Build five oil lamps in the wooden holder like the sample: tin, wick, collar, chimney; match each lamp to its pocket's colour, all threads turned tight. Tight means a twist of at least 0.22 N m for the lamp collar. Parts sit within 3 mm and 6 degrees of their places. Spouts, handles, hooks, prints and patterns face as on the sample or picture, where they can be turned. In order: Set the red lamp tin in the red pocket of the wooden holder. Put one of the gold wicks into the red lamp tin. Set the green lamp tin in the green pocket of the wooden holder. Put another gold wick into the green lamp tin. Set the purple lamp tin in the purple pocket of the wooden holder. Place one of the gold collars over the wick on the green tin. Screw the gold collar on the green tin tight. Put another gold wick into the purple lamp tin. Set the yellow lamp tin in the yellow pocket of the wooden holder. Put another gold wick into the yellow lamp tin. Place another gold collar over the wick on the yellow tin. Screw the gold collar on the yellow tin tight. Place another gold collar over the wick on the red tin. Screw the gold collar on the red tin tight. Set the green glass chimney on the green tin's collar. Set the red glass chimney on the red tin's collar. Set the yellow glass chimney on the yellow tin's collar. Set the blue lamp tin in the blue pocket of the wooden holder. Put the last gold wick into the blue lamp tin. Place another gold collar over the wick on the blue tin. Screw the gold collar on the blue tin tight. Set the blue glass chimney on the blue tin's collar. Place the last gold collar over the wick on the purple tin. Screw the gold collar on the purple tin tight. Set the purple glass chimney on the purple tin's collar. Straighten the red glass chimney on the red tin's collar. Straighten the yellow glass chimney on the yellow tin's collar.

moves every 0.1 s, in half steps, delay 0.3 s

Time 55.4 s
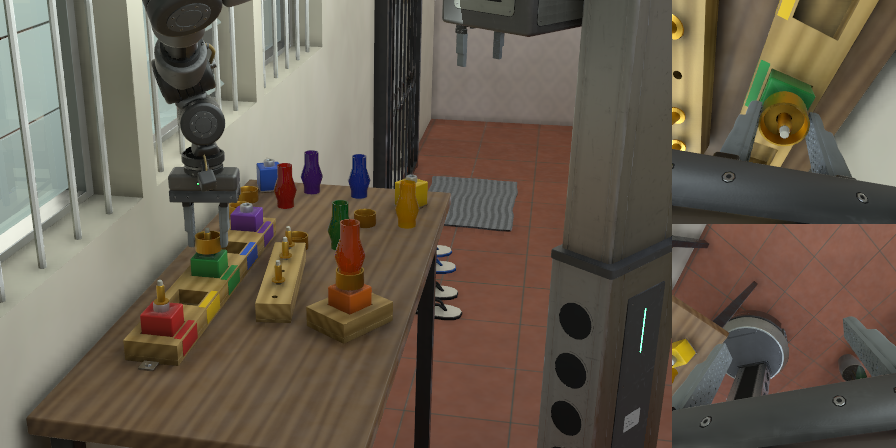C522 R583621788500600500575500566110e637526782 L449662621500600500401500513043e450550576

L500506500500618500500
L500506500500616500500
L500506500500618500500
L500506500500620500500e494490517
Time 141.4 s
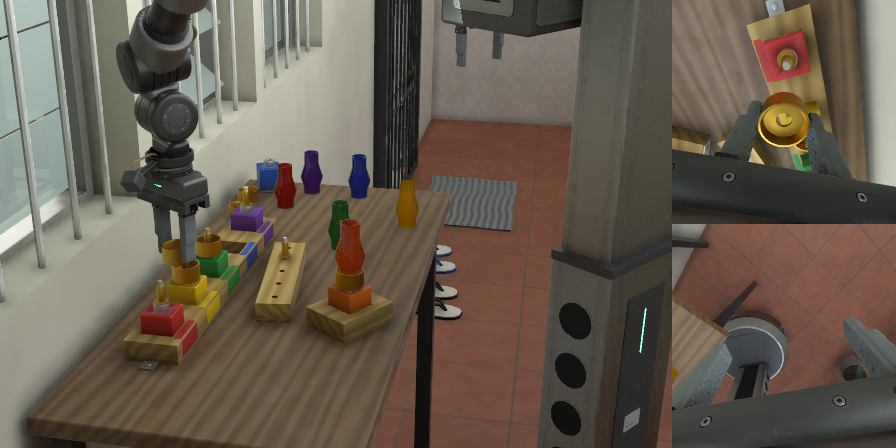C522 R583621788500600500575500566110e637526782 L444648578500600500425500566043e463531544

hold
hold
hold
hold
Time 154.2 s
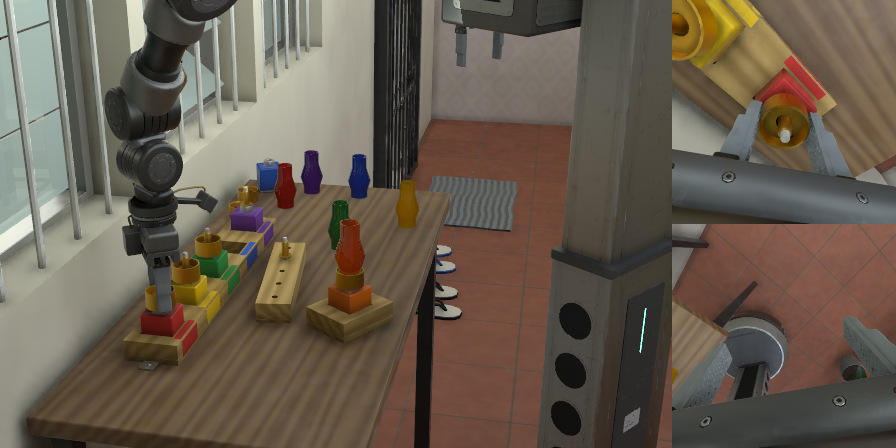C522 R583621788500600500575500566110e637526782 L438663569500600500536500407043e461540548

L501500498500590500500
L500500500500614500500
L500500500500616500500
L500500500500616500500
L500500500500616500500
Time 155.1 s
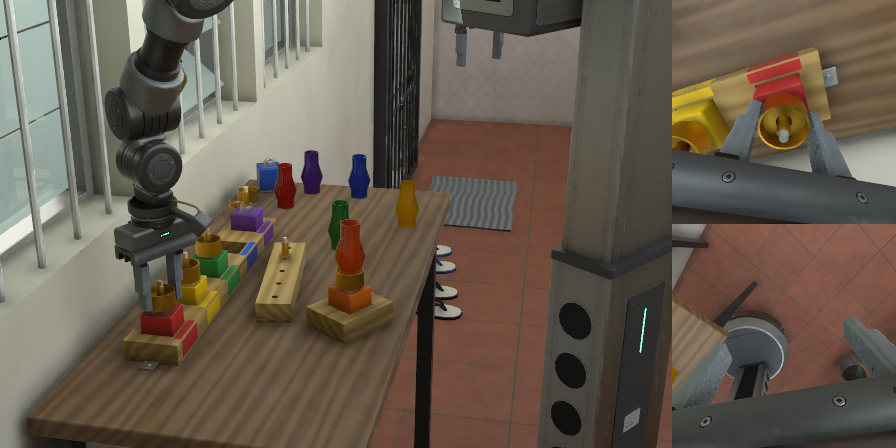C522 R583621788500600500575500566110e637526782 L438663569500600501425501433043e461539549

L501500498500616500500
L501500498498616499500
L500500500498614499500e494498508
L501500498500616500500
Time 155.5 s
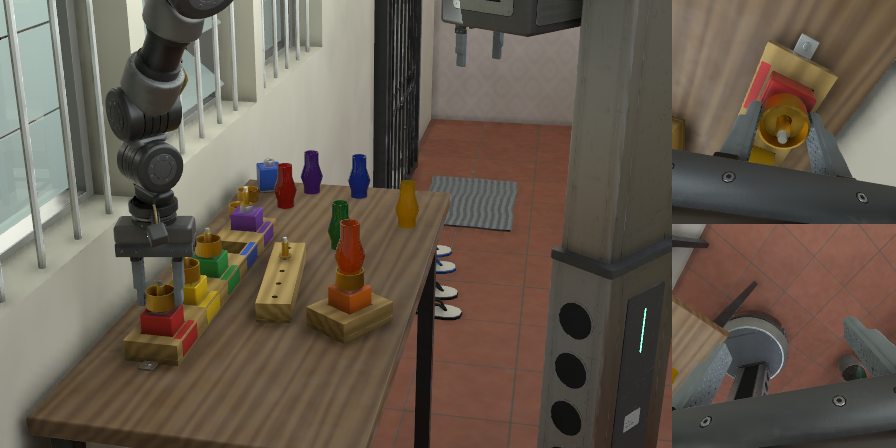C522 R583621788500600500575500566110e637526782 L438663569499600500400499509043e461539549

L501500498500616500500
L501500498500616500500
L501500498500616500500
L501500498500602500512
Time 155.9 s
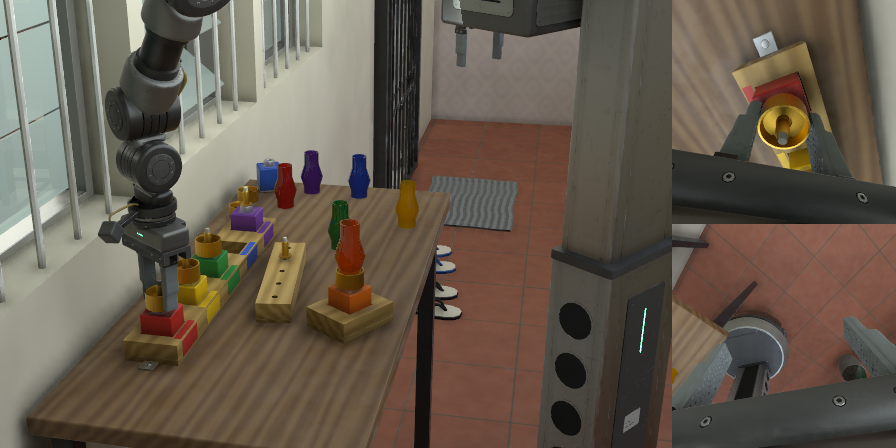C522 R583621788500600500575500566110e637526782 L438664569500600501438500579043e460539550

L501500498500526500500
L500498500498442499500
L499498502498394499500
L502500501500384500500
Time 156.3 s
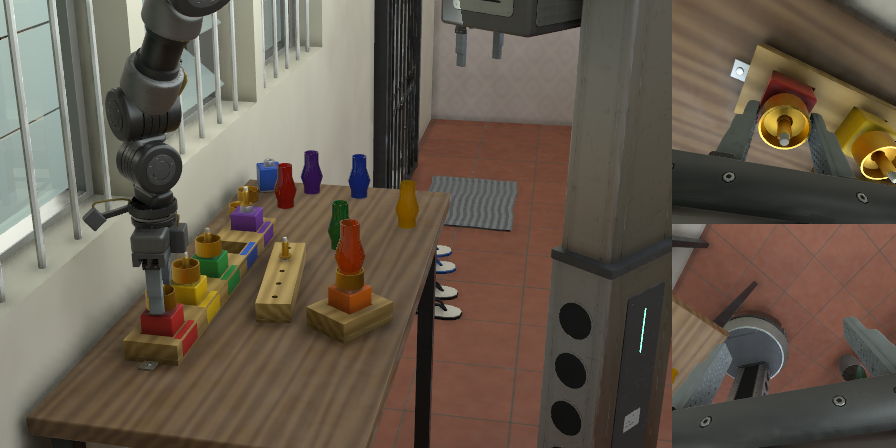C522 R583621788500600500575500566110e637526782 L438664569500600500505499600054e460538550

L502500501500384500500
L500500500500384500500e499496502
L500500500500382500500
L499500502500384500500
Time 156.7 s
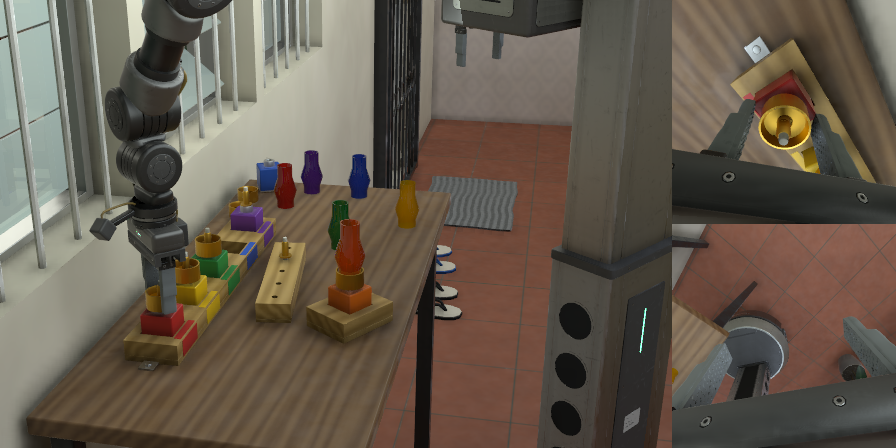C522 R583621788500600500575500566110e637526782 L438664569500600500440500580055e460539549

L500500500498384499500
L500500500500386500500
L500500500500384500500
L501500498500382500500
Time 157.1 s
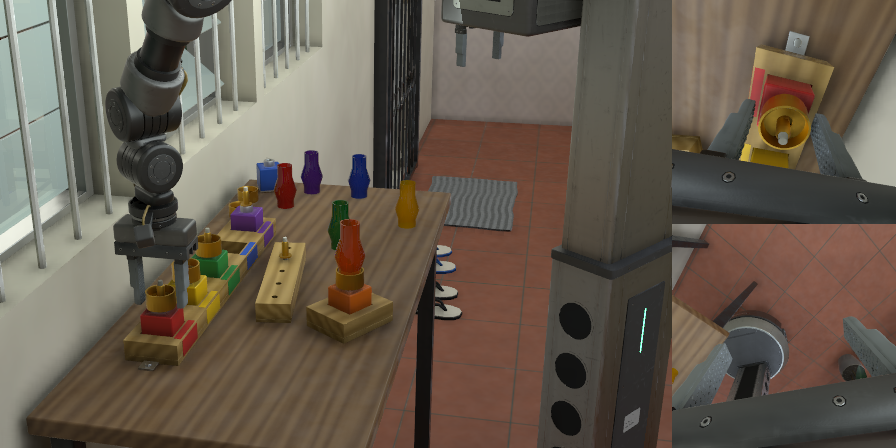C522 R583621788500600500575500566110e637526782 L438664569500600500401500510055e460539549

L500500500500382500500
L500500500500382500500
L500498500500384500500
L501498498500384500481
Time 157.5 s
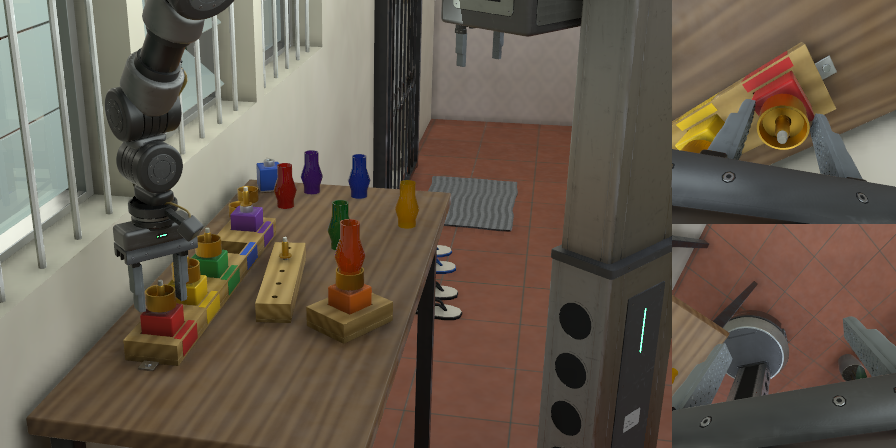C522 R583621788500600500575500566110e637526782 L438664569500600500424500435055e461539549

L502500501500384500500
L502500501500392500500e496498504
L500500500500430500500
hold
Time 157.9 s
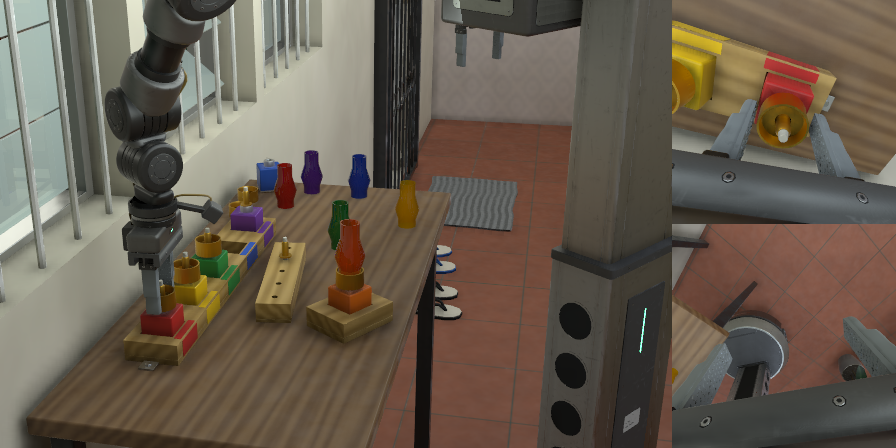C522 R583621788500600500575500566110e637526782 L438663569500600500486500401053e461539548

L501500498500494500500
L501500498
hold
hold
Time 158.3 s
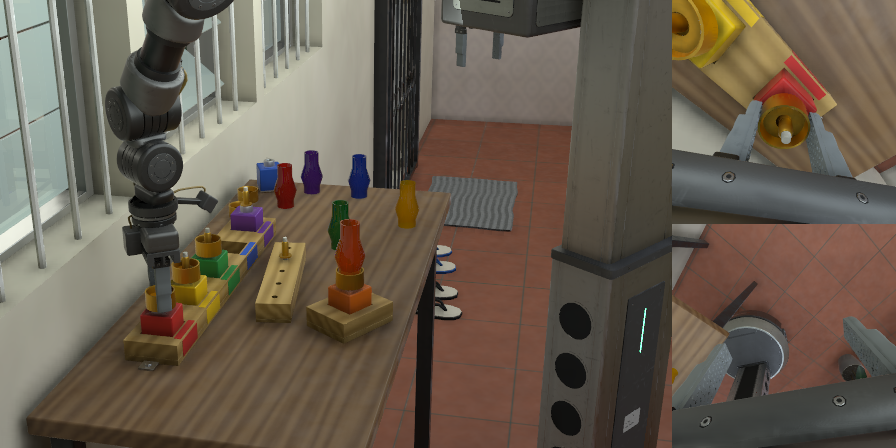C522 R583621788500600500575500566110e637526782 L438663569500600500537500407043e461539549

hold
L501500498500546500500
L501500498500592500500
L500500500500614500500
L500500500500616500500
L500500500500618500500
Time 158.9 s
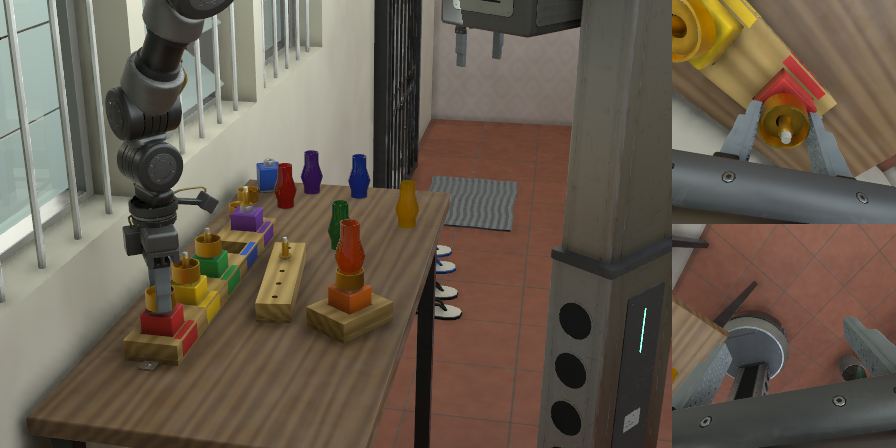C522 R583621788500600500575500566110e637526782 L438663569500600500527500404043e461539549

L500500500500618500500
L502500501498616499500
L502500501498616499500
L503500499500618500500
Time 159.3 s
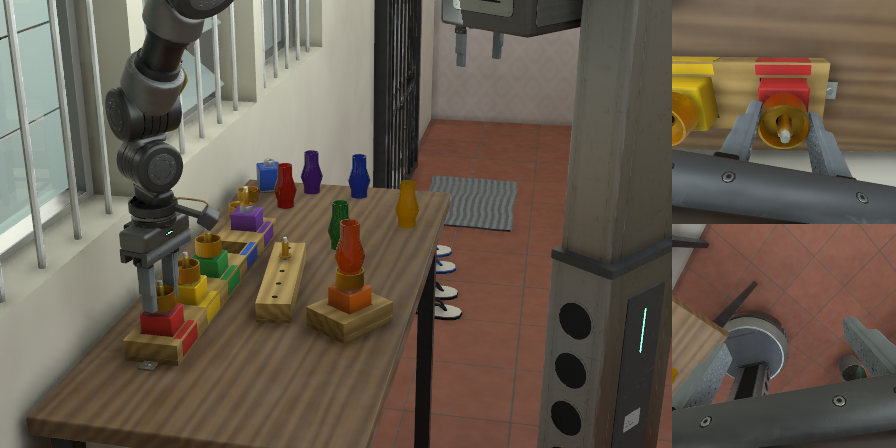C522 R583621788500600500575500566110e637526782 L438663569500600501449500414043e461539549

L503500499500618500500
L503500499500618500500
L503500499499618497500e493498510
L500500500499618497500
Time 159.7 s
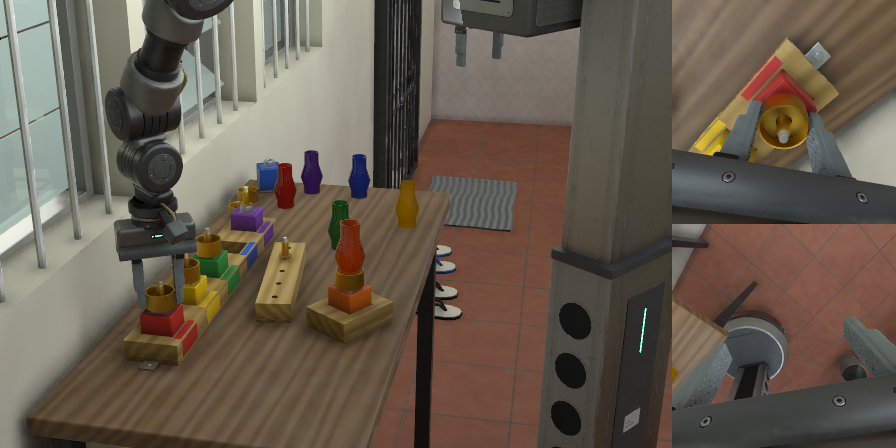C522 R583621788500600500575500566110e637526782 L438664569499600500402500478043e461539549

L502500501499616497500
L503500499500616500500
L503500499500616500500
L501500498500616500500
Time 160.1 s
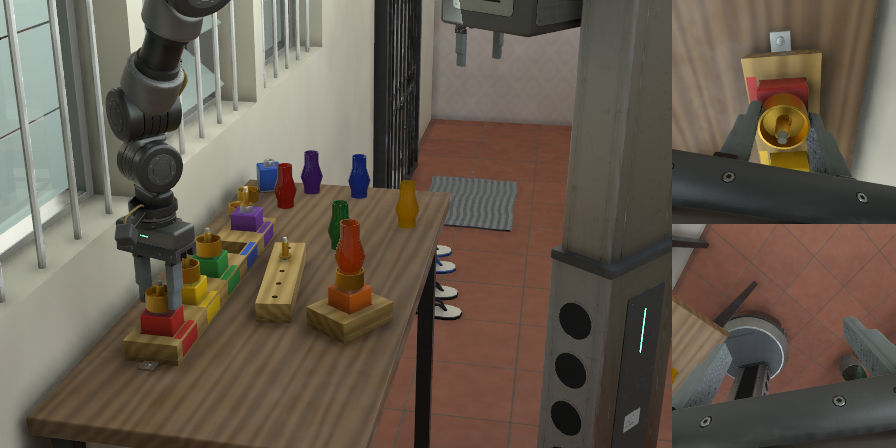C522 R583621788500600500575500566110e637526782 L438664569500600500418500557043e460539550

L501500498500602500512
L501500498500526500500
L501500498498442499500
L499500502498394499500
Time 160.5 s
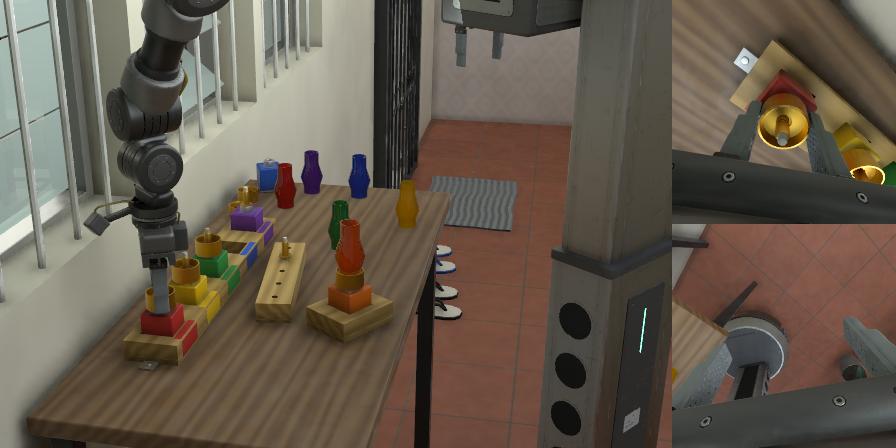C522 R583621788500600500575500566110e637526782 L438664569499600500486500599043e460538550

L500500500501386498500
L499498502500384500500
L500498500500384500500
L502500501500382500500e499498502
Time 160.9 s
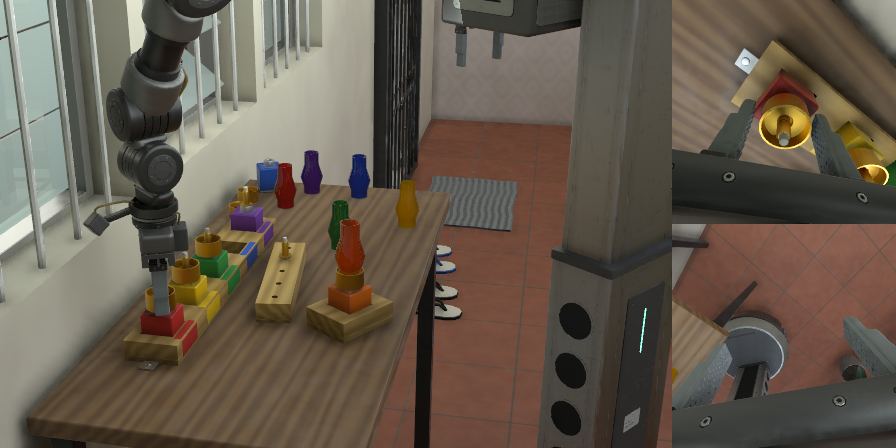C522 R583621788500600500575500566110e637526782 L438664569500600500468500595055e460539550

L501500498500384500500
L499500502500384500500
L500500500500384500500
L500500500500384500500
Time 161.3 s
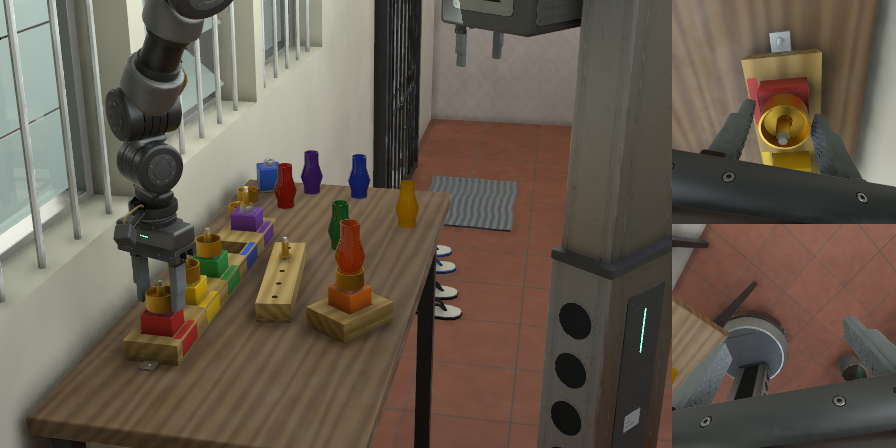C522 R583621788500600500575500566110e637526782 L438664569500600500409500542055e460539549

L501500498500386500500
L500500500500386500500
L500500500500382500500
L500500500500384500500
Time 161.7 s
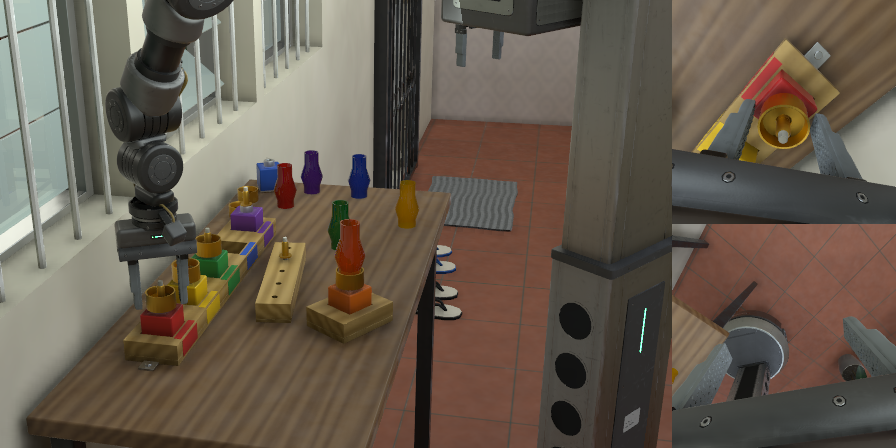C522 R583621788500600500575500566110e637526782 L438664569500600500408500461055e461539549

L500500500500386500481
L500500500500384500500e496498504
L500498500500390500500
L499498502500430500500
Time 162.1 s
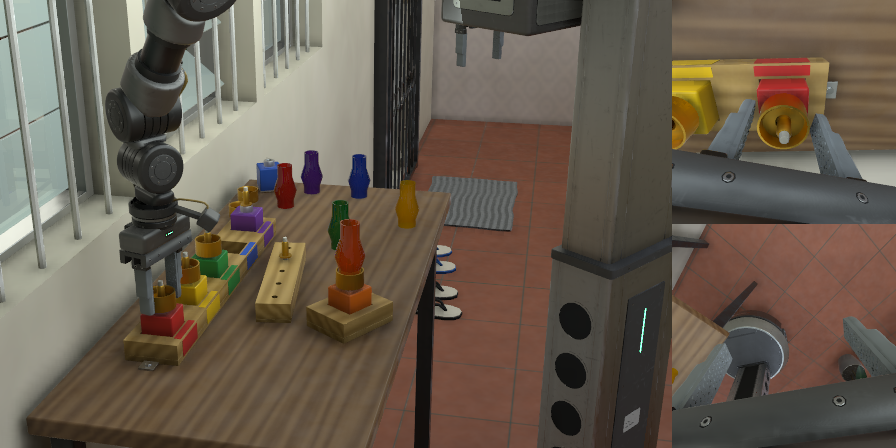C522 R583621788500600500575500566110e637526782 L438664569500600500465500406055e461540549

hold
hold
hold
L501500498500500500500
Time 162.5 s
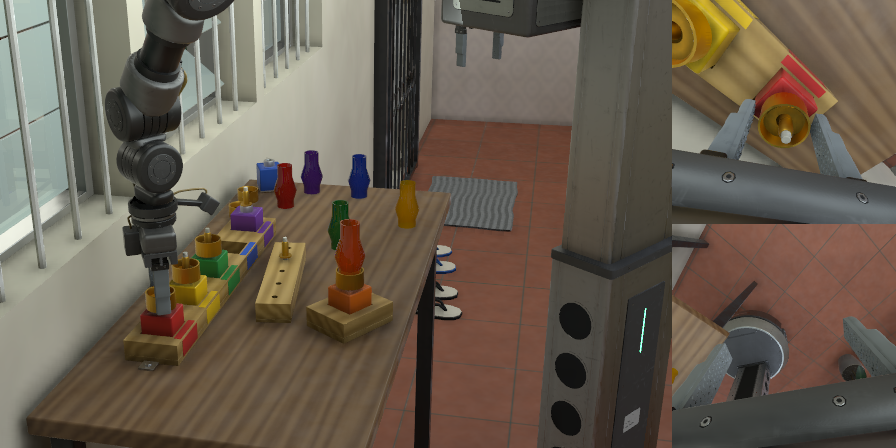C522 R583621788500600500575500566110e637526782 L438664569500600500530500405055e461539549

hold
L500500500500500500491
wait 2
L502500501500544500500
L502500501500590500500
L500500500500612500500
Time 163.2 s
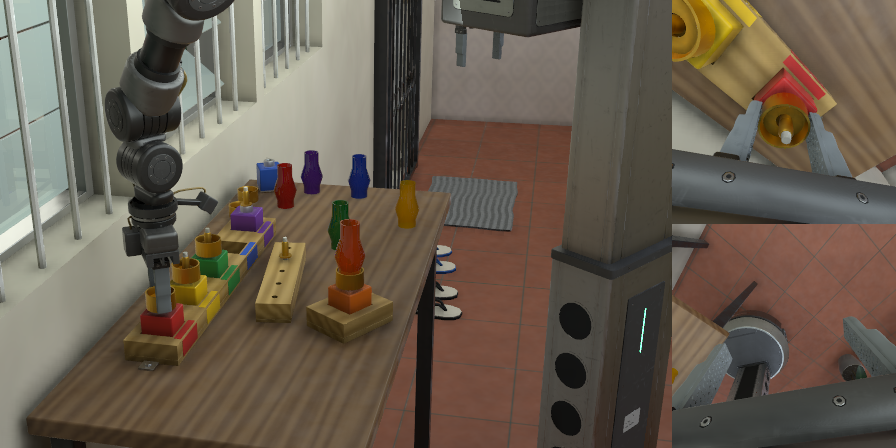C522 R583621788500600500575500566110e637526782 L438664569500600500535500406043e461539549

L501500498501614498500
L501500498501618498500
L503500499500616500500
L503500499500616500500
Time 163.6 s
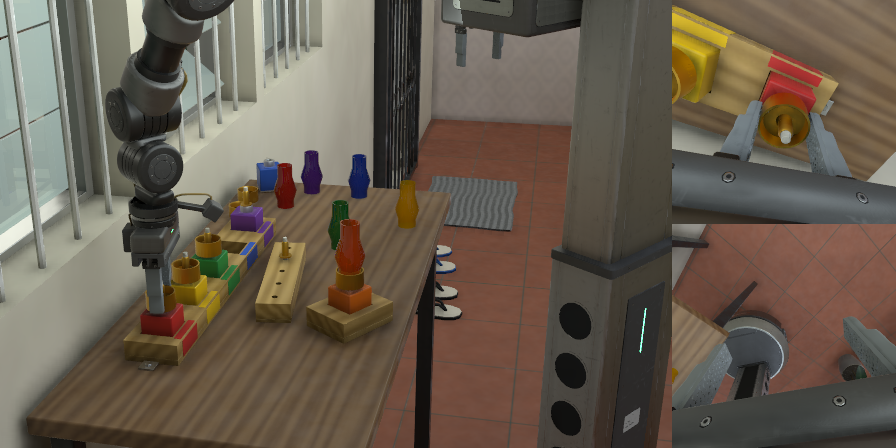C522 R583621788500600500575500566110e637526782 L438664569500600500487500401043e461539549

L501500498500616500500
L500500500500616500500
L500500500500618500500
L500500500500618500500
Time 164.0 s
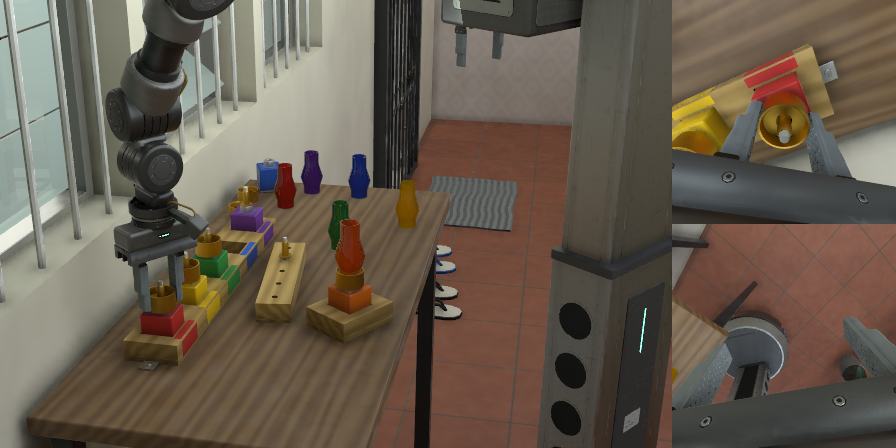C522 R583621788500600500575500566110e637526782 L438664569500600500418500442043e461539549

L501500498500616500500e495496506
L503500499500614500500
L503500499498616499500
L503500499498618499500
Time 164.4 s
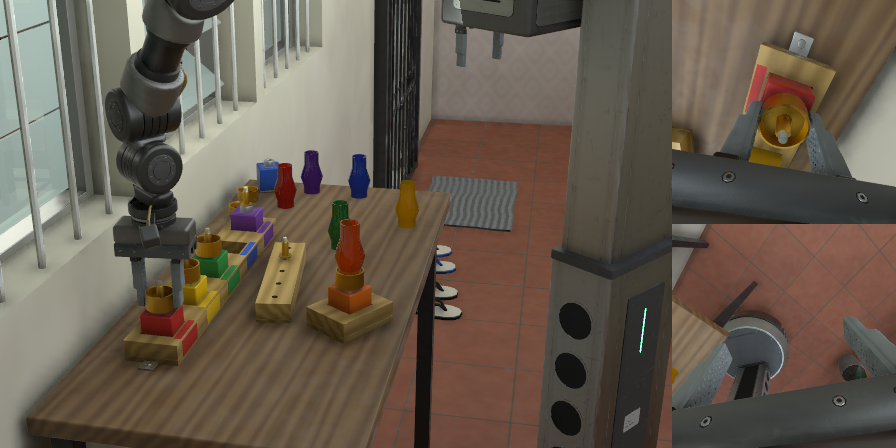C522 R583621788500600500575500566110e637526782 L438664569500600500402500520043e461539549

L501500498500618500500
L501500498500616500500
L501500498500600500512
L501500498498526499500
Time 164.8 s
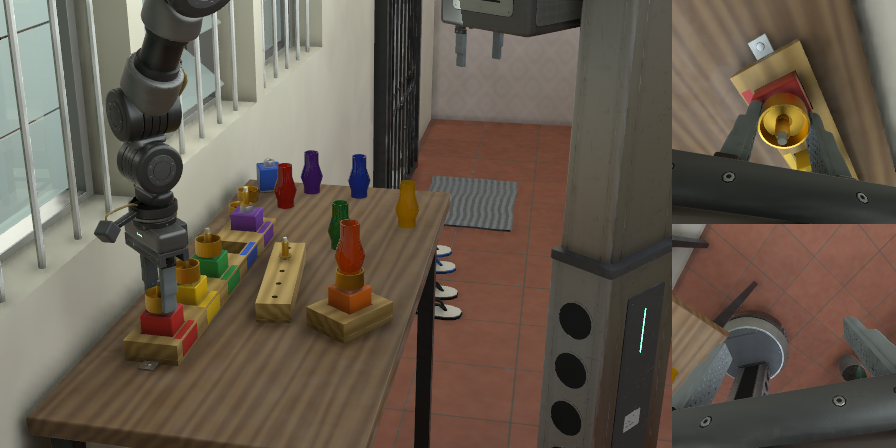C522 R583621788500600500575500566110e637526782 L438664569500600500447500585043e460539550

L501500498498446499500
L499500502500398500500
L500500500500388500500
L500498500500386500500
